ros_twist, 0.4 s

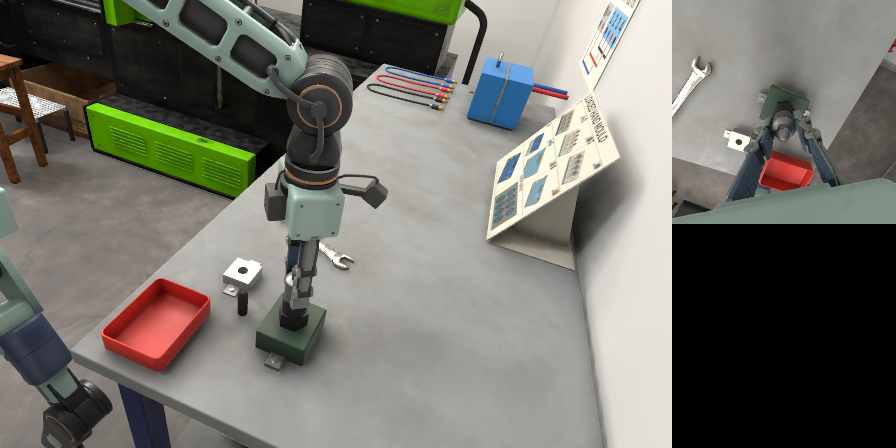R 542 300 968, 0 0 -100, 73 -68 0, 34. Camera 758 -82 1413, -33 73 -60, 85 51 14

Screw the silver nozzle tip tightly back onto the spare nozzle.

twist: {linear: {x: -0.002, y: 0.001, z: 0.000}, angular: {x: 0.00, y: 0.00, z: -0.03}}
gripper: {position: 0.052}
